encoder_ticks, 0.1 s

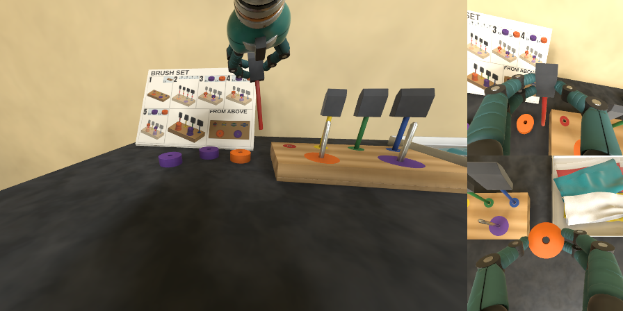R joints 94 132 -73 124 100 -56 115, 416 -486 175, 47 -5 -88, -9 -100 0, 48, tips 0 -32 145, 12 33 147, -12 32 146. L joints 128 38 -94 117 -152 89 29, 574 -48 224, 95 -12 -29, -8 -99 13, 27, tips 0 23 145, 12 -21 146, -12 -21 146. Torso joints 410. Base. Head 0 20. Camera 193 0 159, 94 0 -34, 0 -100 0
3115,3546,1218,3459,3186,1414,3355,48,0,-32,145,12,33,147,-12,32,146,3505,2477,975,3382,320,3066,2382,27,0,23,145,12,-21,146,-12,-21,146,410,0,0,2048,2048,2276

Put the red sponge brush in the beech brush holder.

3116,3547,1218,3459,3187,1415,3354,33,0,-15,141,12,18,144,-12,18,143,3522,2363,934,3290,280,3084,2373,12,0,8,139,12,-9,142,-12,-8,143,410,0,0,2048,2048,2276
